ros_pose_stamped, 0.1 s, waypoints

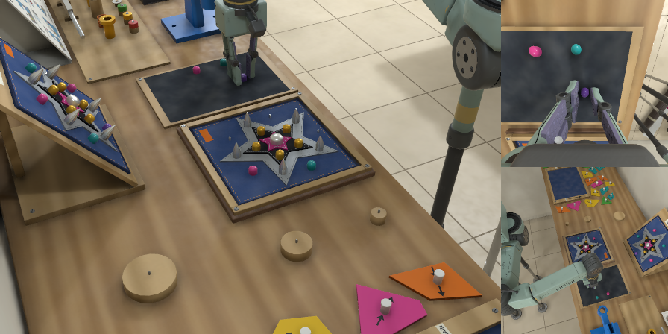R 536 -328 21, 0 0 -100, -100 3 0, 21. Base. Camera 979 637 681, -32 -69 -65, -90 44 -2
pose: {position: {x: 0.5355, y: -0.3285, z: 0.0210}, orientation: {x: 0.697, y: -0.717, z: 0.001, w: 0.001}}
gripper: {position: 0.0210}
base: {forward: 0.0000, left: 0.0000, turn_left: 0.000}

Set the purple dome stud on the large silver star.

pose: {position: {x: 0.5354, y: -0.3285, z: 0.0213}, orientation: {x: 0.697, y: -0.717, z: 0.000, w: -0.003}}
gripper: {position: 0.0080}
base: {forward: -0.0004, left: -0.0004, turn_left: 0.000}
